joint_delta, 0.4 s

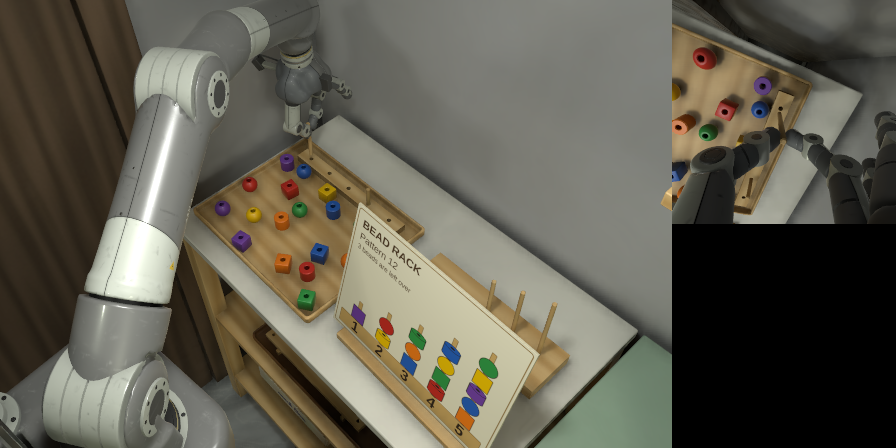R joints -28 56 -4 59 -17 71 -7, 724 323 126, 8 2 -100, 97 22 9, 2, tips 0 -15 175, 30 108 170, 0 10 178, -30 109 169. Torso joints 722. Base. Camera -20 -485 1116, 45 45 -77, 67 -74 -5

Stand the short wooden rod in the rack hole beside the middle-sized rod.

R533406490663533415510498t500509497i500490505m500486494r500489506 B500500500
